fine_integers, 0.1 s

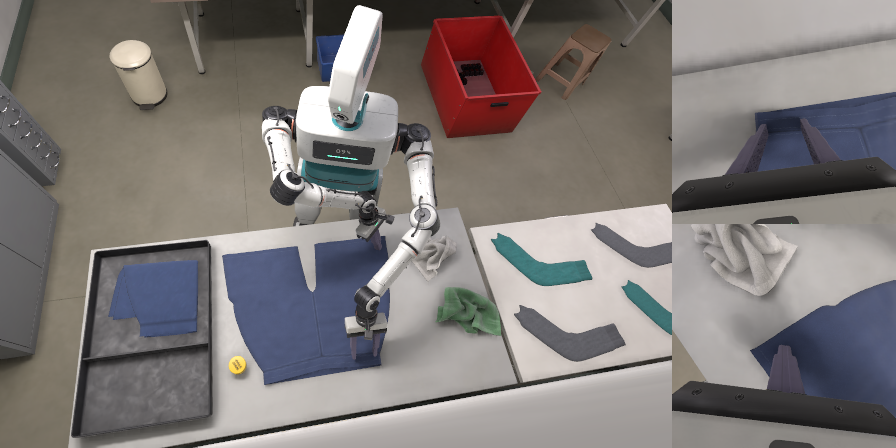R 314 181 18, 19 33 -93, 86 -50 0, 0. L 721 156 33, 46 12 -88, 26 -97 1, 61. Base. Camera 962 -7 1429, -46 1 -89, -11 99 7
31378,18066,1782,-25168,-14480,-4928,0,72149,15599,3304,-29680,-3873,-7442,6086,0,0,0

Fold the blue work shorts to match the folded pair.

31381,18065,1591,-25195,-14476,-4920,119,72284,15239,3047,-29683,-3875,-7448,7249,-21,1,0
